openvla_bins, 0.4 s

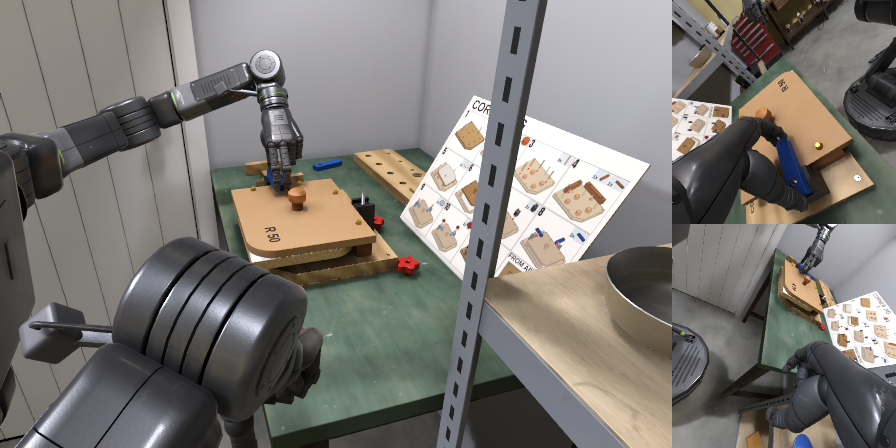R -69 172 417, 0 88 47, 5 -47 88, 35, tips 15 12 124, 15 81 125, 6 43 75, -10 40 67, -21 39 59. L -126 -102 1011, 0 89 46, -31 -44 84, 82, tips 15 3 126, 24 -95 126, 6 -92 126, -10 -43 56, -21 -38 54. Base. Camera 492, 1 -88 -47

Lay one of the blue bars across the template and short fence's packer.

128 128 128 128 128 128 92 128 128 128 128 128 128 128 128 128 128 128 128 128 128 128 127 129 128 128 128 128 176 128 128 128 128 128 128 128 128 128 128 128 128 128 128 128 128 128 128
